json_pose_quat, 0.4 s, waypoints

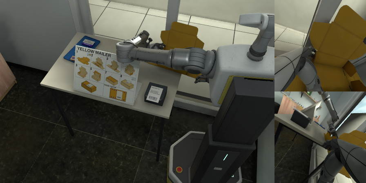R 275 95 802, 12 25 -96, 43 86 27, 104, tips 7 -28 125, 25 129 124, 7 129 124, -11 130 121. L 520 377 843, -28 -81 -52, -95 17 26, 104, tips 6 40 114, 25 -143 112, 5 -125 132, -12 -143 108. Base. Camera -787 406 2090, 61 8 -79, 12 -99 -1
{"right": {"position": [0.275, 0.095, 0.802], "rotation": [0.030, 0.226, 0.964, 0.134], "gripper": 0.104, "thumb": [0.007, -0.028, 0.125], "index": [0.025, 0.129, 0.124], "middle": [0.007, 0.129, 0.124], "ring": [-0.011, 0.130, 0.121]}, "left": {"position": [0.520, 0.377, 0.843], "rotation": [0.439, 0.607, -0.625, 0.219], "gripper": 0.104, "thumb": [0.006, 0.040, 0.114], "index": [0.025, -0.143, 0.112], "middle": [0.005, -0.125, 0.132], "ring": [-0.012, -0.143, 0.108]}, "base": [0.000, 0.000, 0.000]}

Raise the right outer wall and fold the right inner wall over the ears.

{"right": {"position": [0.275, 0.095, 0.801]}, "left": {"position": [0.520, 0.376, 0.839], "rotation": [0.436, 0.603, -0.630, 0.224], "thumb": [0.006, 0.039, 0.115], "index": [0.025, -0.142, 0.112], "middle": [0.009, -0.102, 0.136]}}
